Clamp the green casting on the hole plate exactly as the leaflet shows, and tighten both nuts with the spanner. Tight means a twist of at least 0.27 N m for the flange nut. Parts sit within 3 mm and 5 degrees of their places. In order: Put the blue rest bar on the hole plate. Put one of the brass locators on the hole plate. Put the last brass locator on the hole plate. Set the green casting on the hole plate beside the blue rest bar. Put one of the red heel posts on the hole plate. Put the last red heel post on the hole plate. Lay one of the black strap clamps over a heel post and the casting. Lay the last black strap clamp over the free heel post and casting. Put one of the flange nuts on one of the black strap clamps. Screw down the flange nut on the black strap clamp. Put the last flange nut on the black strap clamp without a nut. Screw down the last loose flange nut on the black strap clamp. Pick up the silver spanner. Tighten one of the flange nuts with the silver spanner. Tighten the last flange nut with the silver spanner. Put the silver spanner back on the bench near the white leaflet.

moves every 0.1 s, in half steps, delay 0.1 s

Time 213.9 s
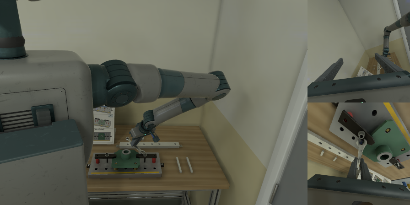C524 R480682509467584543420500440012e563571455 L352549482587507550544535417128e302614401

hold
hold
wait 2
R503496495500502500500
R506496494501504498500
R510496492501504498500
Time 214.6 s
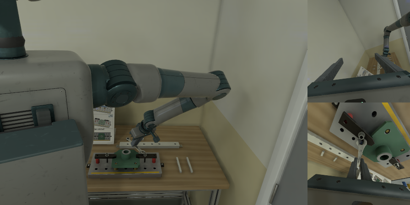C524 R480682508467584543420499440012e563571455 L352549482587507550544535417128e302614401

R509496489
R510498488
R514498486
R517500482
R518500481
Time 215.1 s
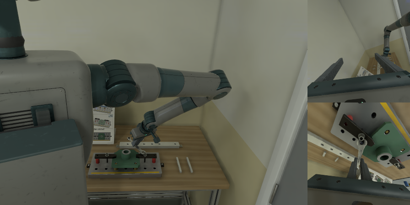C524 R481681508468583545419500442012e563570454 L352549482587507550545535417128e302614401

hold
R516502479
hold
hold
hold
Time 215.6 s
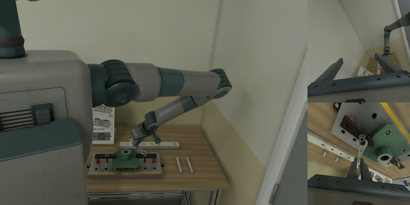C524 R482681508467583546419500442013e564569453 L352549482587507550544535417128e302614401

hold
R507502486
R498502492
R491500499
R485498504
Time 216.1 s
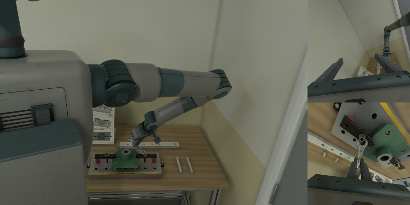C524 R482681508468584545419500442013e564569454 L352549482587507549544535417128e302614401

R486498503
R492498502
hold
R499498497
hold
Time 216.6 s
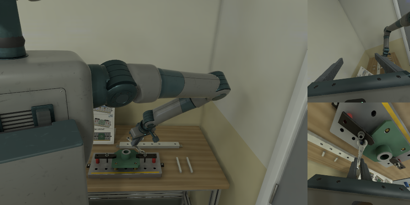C524 R480681509469584544419500442012e563571455 L352549482587507549544535417128e302614401

hold
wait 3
R498496496500498500500
R496496495500496500500
R497496493502494501500
R496498492502494501500
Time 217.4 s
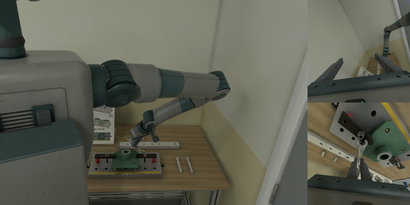C524 R480681509468584543419500441012e563571455 L352549482587507550544535417128e302614401

R496498492500494500500
R496498492500492500500
R497496493500492500500
R497496493500492500500
R494496491500492500500
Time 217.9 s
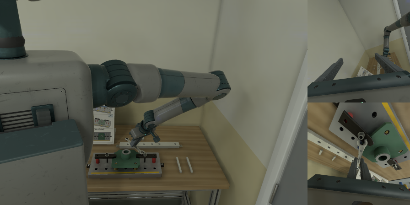C524 R479682508466584542423500436012e563571454 L352549482587507550544535417128e302614401

R493498488500490500500
R493498488500488500500
R493498488500486500500
R493498488500486500500
R493498488500486500500
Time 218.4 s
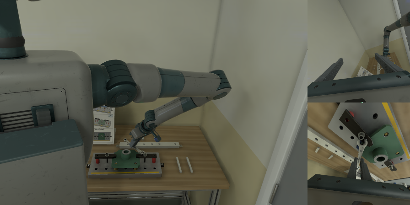C524 R478681506462584539428500430012e563570454 L352549482587507550544535417128e302614401

R492496487500486500500
R493496488500488500500
R499496487502492501500
R506498487500496500500
R512498489500498500500
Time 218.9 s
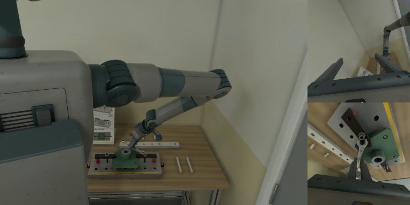C524 R477681504459584535436500424012e563569454 L352549482587507550544535417128e302614401

R515498488
R517498489
R514498490
hold
hold
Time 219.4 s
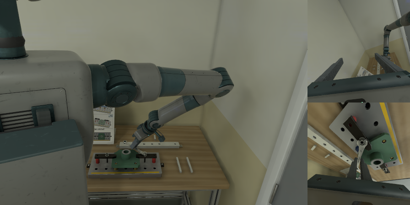C524 R480682502458584534436500423012e565567453 L352549482587507550544535417128e302614401

hold
R503498499500506500500
R505498503500512500500
R511496509500522500500
R514496512500528500500
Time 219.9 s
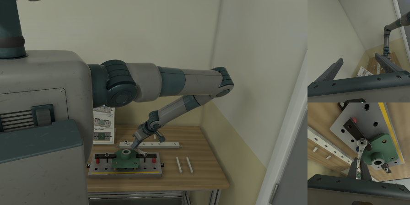C524 R481682503460584536433500426012e565567453 L352549482587507550544535417128e302614401

R519496515500534500500
R522496514501538498500
R524498514501540498500
R527498513501542498500
R528498512500540500500
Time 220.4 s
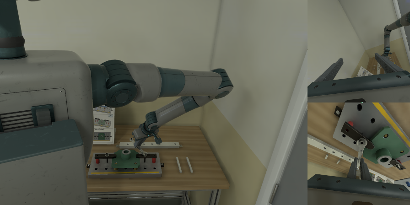C524 R485682507471584546415499447012e564568453 L352549482587507550544535417128e302614401

R528498509500540500500
R528498509501538498500
R527498506501538498500
R528498504501538498500
R529498503501538498500e492514509
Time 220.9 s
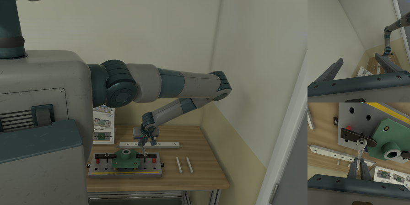C524 R491681509486584552403499475012e564571454 L352549482587507550544535417128e302614401

R529498500501538498500e490512512
R530498498499536497500e491512511
R528498497498536499500
R528498494498536499500
R529498493499536497500
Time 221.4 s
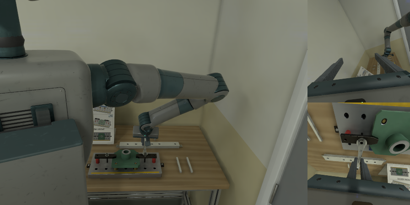C524 R497681510501584554400499503012e562573455 L352549482587507550544535417128e302614401

R527498492499534497500
R528498490499534497500
R527498489499534497500
R525498488498532499500
R523498487498528499500
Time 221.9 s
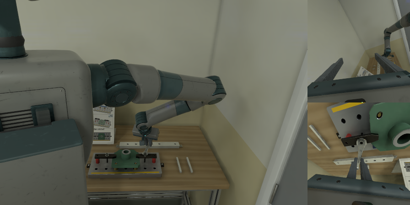C524 R502681510515584552404499528012e560577456 L352549482587507550544535417128e302614401

R520500487498524499500
R518500488499520497500
hold
hold
hold
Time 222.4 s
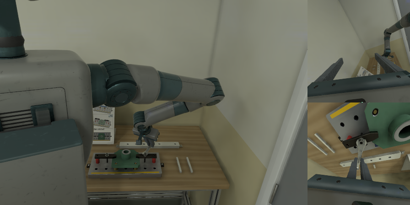C524 R505681509522584550409499542012e559579457 L352549482587507550544535417128e302614401

R501500496498496499500
R498500499498492499500
R498498511498490499500
R500496522
R503490528
R503480528
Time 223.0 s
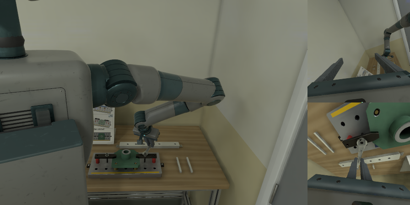C524 R505681511520584550408499539012e560578457 L352549481587507549544535417128e302614401

R490466512501490498500
R471452500500480500500
R438450488500468500500
R407458481502460501500
R380474478502456501500
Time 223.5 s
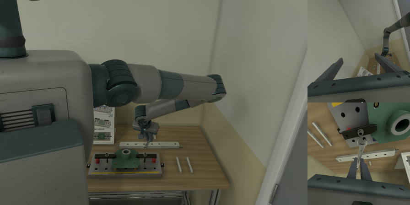C524 R501674513515584551404500529012e561575457 L352549482587507549544535417128e302614401

R370486476502454501500
R365494476500452500500e459554530
R365496473500450500500e455552532
R366498471500450500500e449552533
R367498469500452500500e446552534
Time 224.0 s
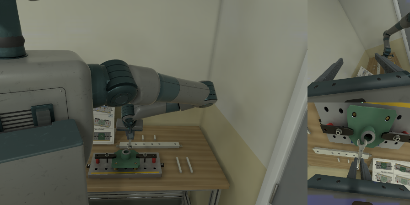C524 R472671509496584554400500493012e553584462 L352549482587507550544535417128e302614401

R367496469502452501500
R364496470502452501500
R364496470499450502500
R367498469500450500500
R368496468500450500500e425532541
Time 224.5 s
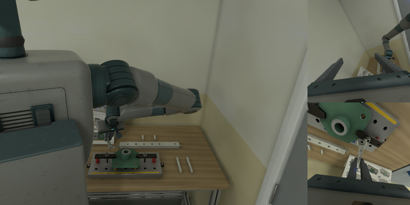C524 R441671503476584549410500456012e540596470 L352549482587507550544535417128e302614401

R368496468500452500500e421528544
R368496468499452502500e414522544
R368496468499452502500e410520541
R369496466502452501500e409516540
R371498467502452501500e404512540
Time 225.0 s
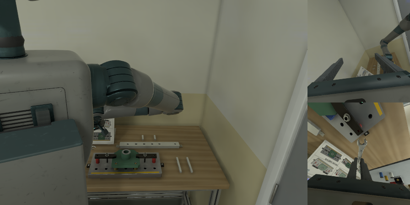C524 R411672496460584536434500425012e522603479 L352549482587507550544535417128e302614401

R372504466500452500500e398508538
R373512467500452500500e396506534
R378528467500452500500
R387546468499452502500
R408564473499454502500
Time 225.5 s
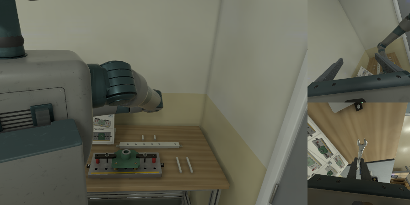C524 R379675489449584516470500405012e495606488 L352549482587507550544535417128e302614401

R431576478501456503500
R459576485502464501500
R481568490502472501500
R494554494500482500500
R501546496500488500500e481504500
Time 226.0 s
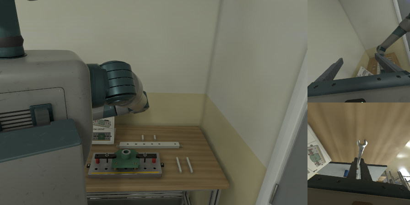C524 R367690486446584501498500400012e484608489 L352549482587507550544535417128e302614401

R501534496
R501526498
R501520498
R503516499
R502510497
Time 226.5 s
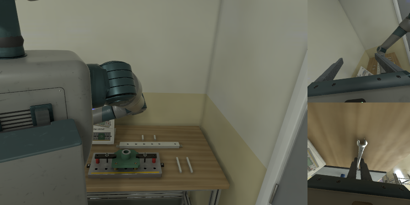C524 R366699486446584498503500400012e482610488 L352549482587507550544535417128e302614401

hold
hold
hold
hold
R501498498500500500514
R501498498500500500511
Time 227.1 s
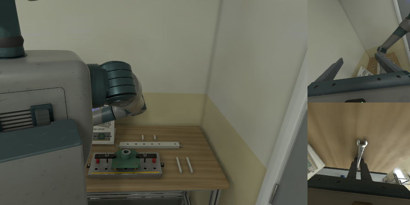C524 R366700485446584498503500400012e482611487 L352549482587507550544535417128e302614401

hold
hold
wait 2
R501486498
R501472498
R501446498
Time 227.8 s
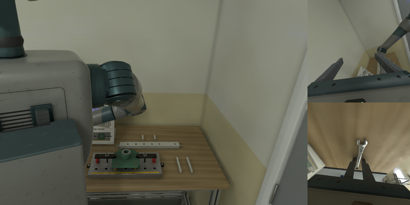C524 R366700485446584498503500400023e482610488 L352549482587507550544535417128e302614401

R502424497
R503402495
R506392492500500500516e513446528
R512390489
R519396482500500500540
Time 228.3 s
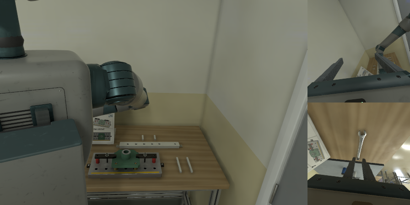C524 R367683485446584499502500400039e485603492 L352549482587507550544535417128e302614401

R534422470500500500540
R543452461500500500515
R541482463
R530496472
R518502483
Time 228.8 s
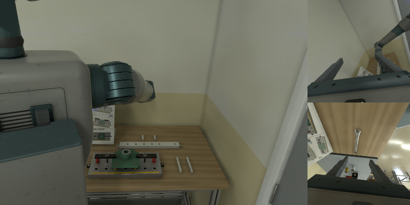C524 R374667479446584499502501400085e493596494 L352549481587507549544535417128e302614401

hold
hold
hold
hold
hold
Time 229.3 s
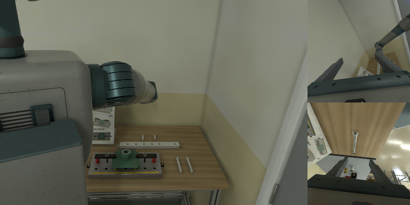C524 R376668477446584499502500400085e495597493 L352549482587507550544535417128e302614401

hold
hold
hold
hold
hold
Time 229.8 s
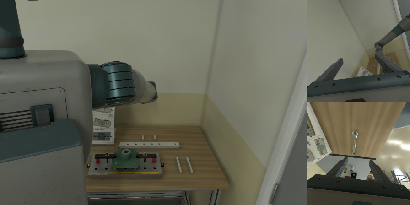C524 R376668477446584499502500400085e495597493 L352549482587507550544535417128e302614401

hold
hold
hold
hold
hold
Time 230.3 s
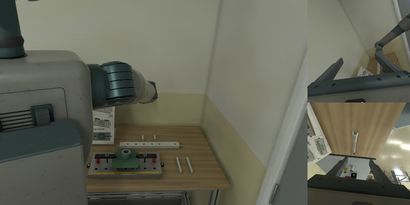C524 R376668477446584499502500400085e495597493 L352549482587507550544535417128e302614401

done
